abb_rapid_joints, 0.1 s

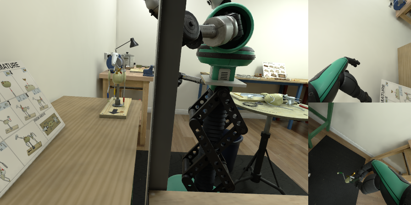R joints -19 5 43 104 -150 69 139, 240 -484 789, -21 -9 -97, 98 -4 -21, 4, tips 15 37 124, 24 56 126, 6 56 125, -10 43 56, -22 42 51. L joints 70 51 -8 71 73 -82 -48, 581 460 1364, 56 3 -83, -65 64 -41, 96, tips 16 12 123, 24 -105 124, 6 -106 125, -10 -40 66, -22 -39 59. Torso joints 369. Base. Camera 177 1103 1190, 12 -96 -26, -99 -15 7
T_ROB_R: MoveAbsJ [-19.2,5.5,42.8,103.6,-150.3,69.4,138.7], vmax, fine, tool0;
T_ROB_R: g_MoveTo 4.0;
T_ROB_R: Set_thumb [15.2,36.9,124.0];
T_ROB_R: Set_index [24.4,56.3,125.5];
T_ROB_R: Set_middle [6.0,55.6,125.1];
T_ROB_R: Set_ring [-10.4,43.3,56.1];
T_ROB_R: Set_little [-21.9,41.6,50.8];
T_ROB_L: MoveAbsJ [70.4,50.5,-8.0,71.2,73.1,-82.2,-48.0], vmax, fine, tool0;
T_ROB_L: g_MoveTo 96.0;
T_ROB_L: Set_thumb [15.7,12.0,123.1];
T_ROB_L: Set_index [23.9,-105.4,124.3];
T_ROB_L: Set_middle [6.1,-106.2,125.5];
T_ROB_L: Set_ring [-9.7,-40.1,66.3];
T_ROB_L: Set_little [-21.6,-39.4,59.4];
Set_torso [369.2];
Set_base [0.0,0.0,0.0];

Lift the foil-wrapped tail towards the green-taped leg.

T_ROB_R: MoveAbsJ [-19.5,6.1,42.6,103.7,-149.6,69.5,138.2], vmax, fine, tool0;
T_ROB_R: g_MoveTo 0.0;
T_ROB_R: Set_thumb [16.8,51.9,119.0];
T_ROB_R: Set_index [21.7,45.9,121.4];
T_ROB_R: Set_middle [5.9,48.9,122.2];
T_ROB_R: Set_ring [-10.6,43.5,56.0];
T_ROB_R: Set_little [-21.5,41.6,50.8];
T_ROB_L: MoveAbsJ [70.5,50.5,-8.0,71.2,73.1,-82.2,-48.0], vmax, fine, tool0;
T_ROB_L: g_MoveTo 88.6;
T_ROB_L: Set_thumb [14.6,4.0,124.1];
T_ROB_L: Set_index [23.8,-92.8,125.3];
T_ROB_L: Set_middle [6.1,-96.0,125.4];
T_ROB_L: Set_ring [-9.8,-40.3,65.8];
T_ROB_L: Set_little [-21.4,-39.2,59.4];
